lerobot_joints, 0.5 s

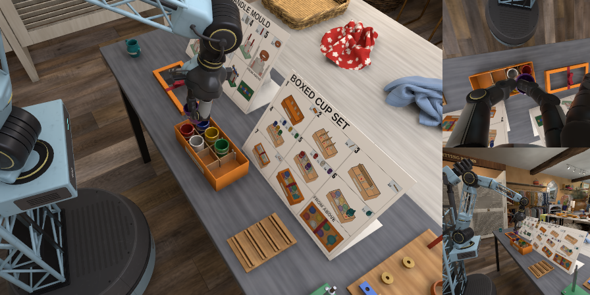R joints 23 12 9 106 4 77 -105, 551 -99 209, -23 17 -96, 2 99 17, 0, tips 0 -12 175, 30 126 155, 0 10 177, -30 126 155. Torso joints 335. Base. Camera 415 -714 863, 20 57 -80, 94 -33 0
{"j1.pos": 22.8, "j2.pos": 12.2, "j3.pos": 9.2, "j4.pos": 106.1, "j5.pos": 4.5, "j6.pos": 77.0, "j7.pos": -105.1, "grip.pos": 0, "thumb_x.pos": 0.0, "thumb_y.pos": -11.6, "thumb_z.pos": 174.6, "index_x.pos": 30.3, "index_y.pos": 126.4, "index_z.pos": 155.4, "middle_x.pos": 0.0, "middle_y.pos": 9.6, "middle_z.pos": 177.0, "ring_x.pos": -30.3, "ring_y.pos": 126.3, "ring_z.pos": 155.5, "t1.pos": 335.0, "forward.pos": 0.0, "left.pos": 0.0, "turn_left.pos": 0.0}

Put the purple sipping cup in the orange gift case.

{"j1.pos": 21.2, "j2.pos": 27.0, "j3.pos": 6.7, "j4.pos": 94.6, "j5.pos": -4.7, "j6.pos": 89.1, "j7.pos": -113.9, "grip.pos": 0, "thumb_x.pos": 0.0, "thumb_y.pos": -2.4, "thumb_z.pos": 170.3, "index_x.pos": 30.3, "index_y.pos": 126.5, "index_z.pos": 155.5, "middle_x.pos": 0.0, "middle_y.pos": -5.6, "middle_z.pos": 170.4, "ring_x.pos": -30.3, "ring_y.pos": 125.5, "ring_z.pos": 156.1, "t1.pos": 335.7, "forward.pos": 0.0, "left.pos": 0.0, "turn_left.pos": 0.0}
